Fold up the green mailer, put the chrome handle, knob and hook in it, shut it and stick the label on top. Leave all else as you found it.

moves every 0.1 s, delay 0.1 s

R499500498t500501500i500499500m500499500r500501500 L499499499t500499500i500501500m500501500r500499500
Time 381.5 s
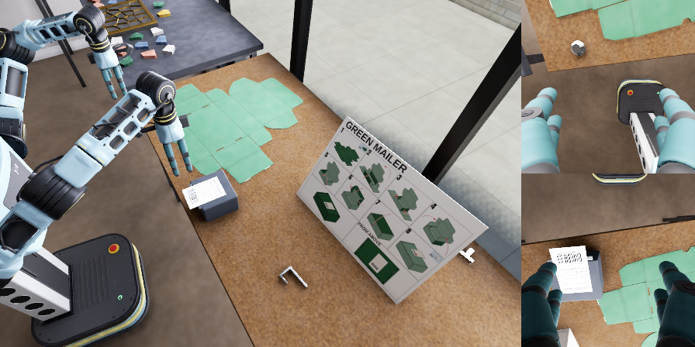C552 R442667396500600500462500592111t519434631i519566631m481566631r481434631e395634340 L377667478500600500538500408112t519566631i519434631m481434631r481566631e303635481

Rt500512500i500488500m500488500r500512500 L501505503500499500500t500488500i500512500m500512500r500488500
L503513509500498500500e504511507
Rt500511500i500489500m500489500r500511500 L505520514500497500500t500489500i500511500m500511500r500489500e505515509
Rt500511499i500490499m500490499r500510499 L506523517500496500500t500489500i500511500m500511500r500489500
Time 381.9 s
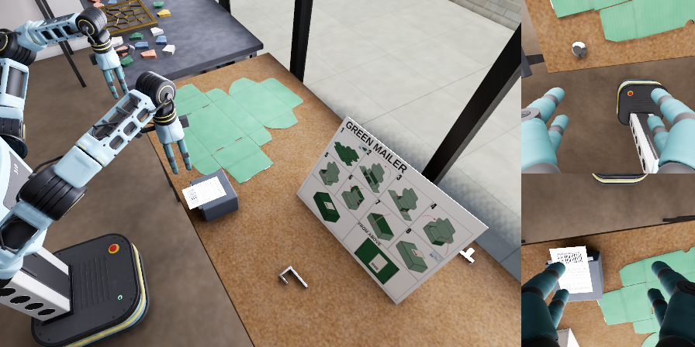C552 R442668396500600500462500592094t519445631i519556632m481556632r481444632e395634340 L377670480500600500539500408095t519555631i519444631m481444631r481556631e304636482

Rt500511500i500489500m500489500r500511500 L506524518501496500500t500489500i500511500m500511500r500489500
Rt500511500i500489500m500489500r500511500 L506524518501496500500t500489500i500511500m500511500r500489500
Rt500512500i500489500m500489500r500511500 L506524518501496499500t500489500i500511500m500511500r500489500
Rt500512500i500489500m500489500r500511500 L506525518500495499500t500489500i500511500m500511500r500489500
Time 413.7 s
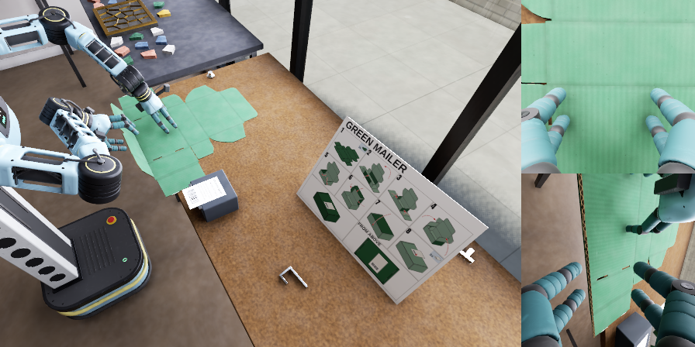C552 R389689435555577532566436539057t518463631i519536631m481536631r481463631e408647359 L409708477526595515551500414095t519556631i519444631m481444631r481556631e333630506

R512511488510522510500t500483500i500518500m500518500r500482500 Lr500506498
R517515481514531514500t500472500i500529500m500529500r500471500
R519516478515533515500t500477500r500477500e493511468 Lm500503501
R520516475515534515500r500485499e492507464 Lr500506499
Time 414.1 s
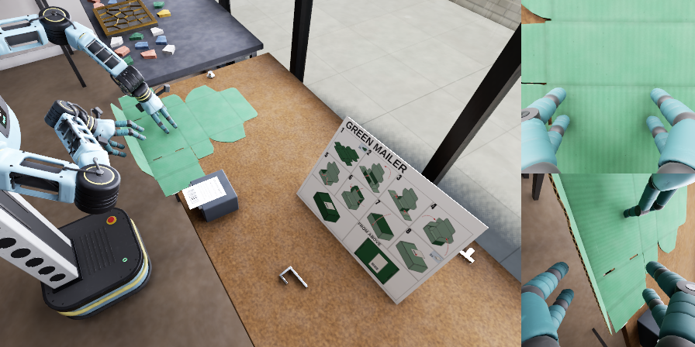C552 R393693430554580528580441513098t518441632i519556632m481556632r481443632e407650354 L409708477526595516551500414095t519556631i519444631m481444631r481556630e333630506

R521516474515534515500e491504461
R523516471516534515500m500502500e488501458
R524516469516534515500e488496455
R525516465516534516500
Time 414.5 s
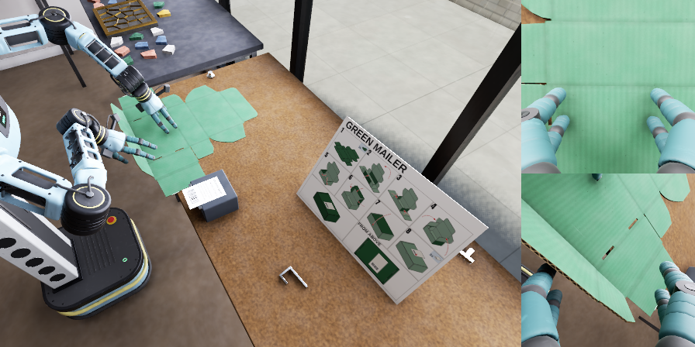C552 R400698421549584522586458470111t518434631i519566631m481566631r481434631e403652341 L409708477526595516551500414095t519556631i519444631m481444631r481557630e333630506

R526515462515534516500 Lr500505500
R526514458515534515500
R525513454514533515500
R519516453513530513500
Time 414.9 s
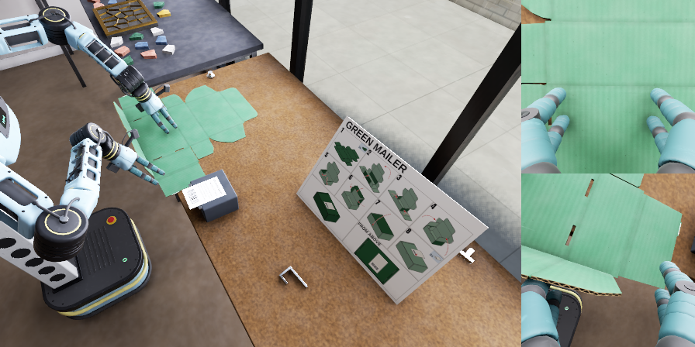C552 R408703408541589520571483432111t518432630i519566631m481566631r481434631e398648324 L409708477526595516551500414095t519556631i519444631m481444631r481556631e333630506

R511518455511525511500 Lr500505500
R496515463507516508500t501502501
R486509473t501502501 Lm500504502
R493502491499502504500
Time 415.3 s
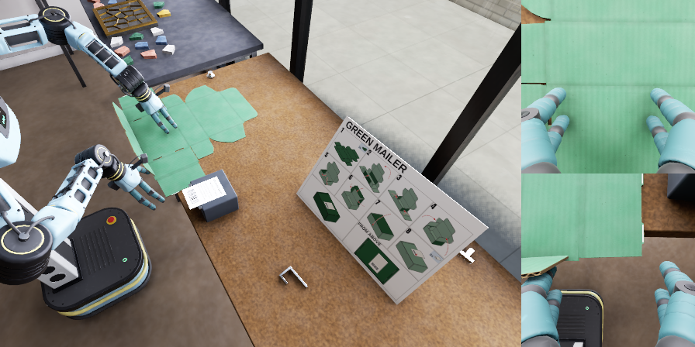C552 R410709393535591521552500414111t519434631i519566631m481566631r481434631e390638309 L409708477526595515551500414095t519556631i519444631m481444631r481556631e333630506

R510499507497501504500t500500499
R524496518496500505500t500499499
R528496523496500506500
R526494528497500506500t500499500e520515528
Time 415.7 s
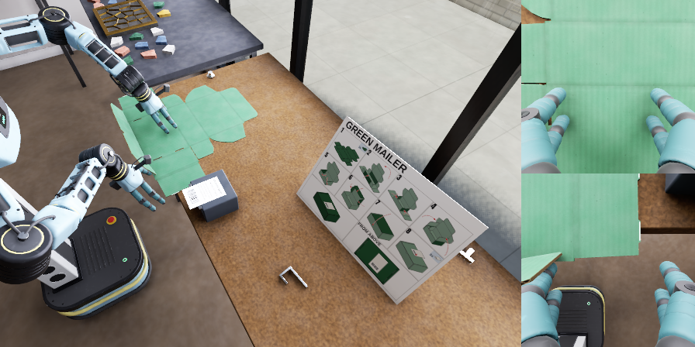C552 R413708394531593518551500414111t519434631i519566631m481566631r481434631e390638310 L409708477526595515551500414095t519556631i519444631m481444631r481556631e333630506

R521495532496500506500
R515495535496500507500
R509496536496500507500 Lm500505501
R502497537496500507500
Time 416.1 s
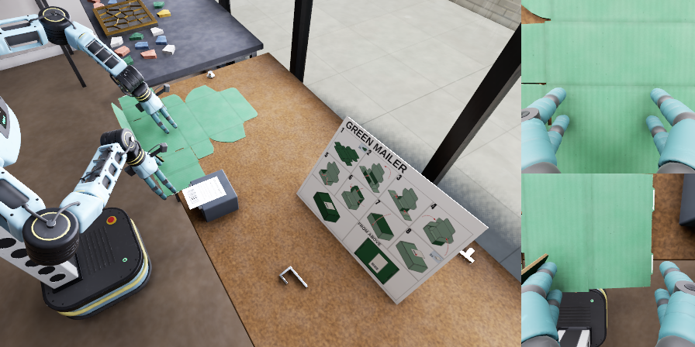C552 R420707404523596514551500414111t519434631i519566631m481566631r481434631e397644320 L409708477526595515551500414095t519556631i519444631m481443631r481556631e333630506

R498498538496500506500
R494499538497500505500t500499500
R490500536497500505500
R486501532
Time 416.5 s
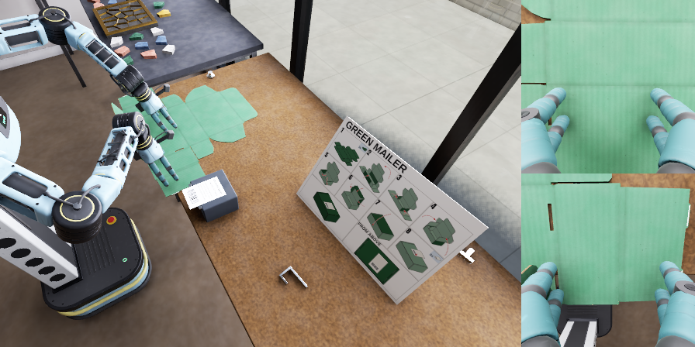C552 R419706417516598510551500414111t519434631i519566631m481566631r481437632e403649334 L409708477526595515551500414095t519556631i519444631m481444631r481556631e333630506

R482502526499500502500 Lr500505499
R480502519499500501500t500501500r500495498e502504519
R482502513r500495498
R490501506r500495498
